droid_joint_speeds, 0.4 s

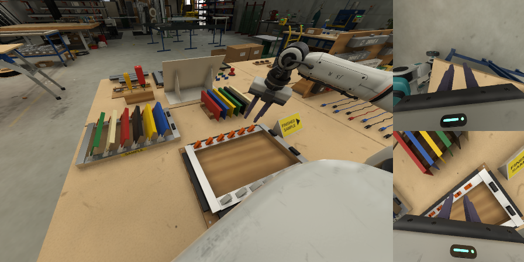R joints 93 97 -83 110 -91 87 73, 385 -509 138, 23 -2 -97, -85 -50 -19, 32. L joints 118 72 -106 113 102 -97 -36, 391 350 168, 0 0 -100, 97 22 0, 29. Torso joints 362. Base. Head -34 43. Camera 138 -47 487, 60 -41 -68, -57 -82 0

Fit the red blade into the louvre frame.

[-0.14, -0.65, 0.02, -0.70, -0.24, -0.39, -0.95, 0.75, -0.01, 0.00, -0.01, 0.01, -0.01, 0.01, 0.00, 0.77, 0.006, 0.000, 0.000, 0.000, 0.00, 0.00]
